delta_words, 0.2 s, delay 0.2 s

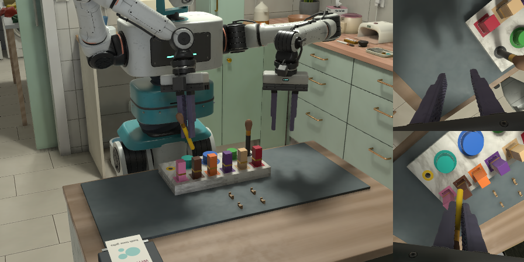R -29 536 1295, 5 96 -28, 92 -16 -36, 10. L 256 566 1422, 0 100 0, -99 0 14, 43. Base. Camera 698, 0 38 93, 100 1 0

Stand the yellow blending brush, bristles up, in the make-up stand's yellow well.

R left 36 down 13 away 26 tipnear 12 ccw 8 tipleft 9 close 10 L right 0 tipaway 0 B500500500
